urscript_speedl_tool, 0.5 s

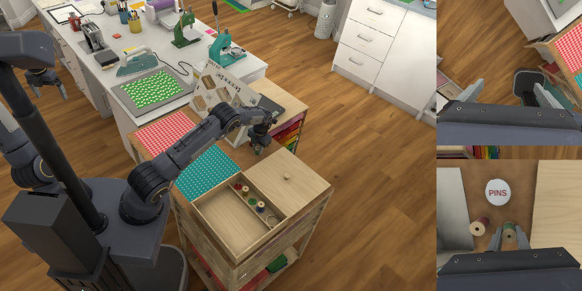R 191 1125 989, 0 100 0, 68 0 -74, 27. L -723 825 1038, 0 100 0, 99 0 -12, 110. Base. Camera 1156, 0 74 67, 100 0 0

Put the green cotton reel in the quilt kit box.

speedl(in_tool([-0.005, 0.004, -0.081, 0.00, 0.00, 0.00]), a=5) # right
rq_move(253) # right
speedl(in_tool([0.001, 0.000, 0.000, 0.00, 0.00, 0.00]), a=5) # left
rq_move(0) # left
set_base([0.000, 0.000, 0.000])
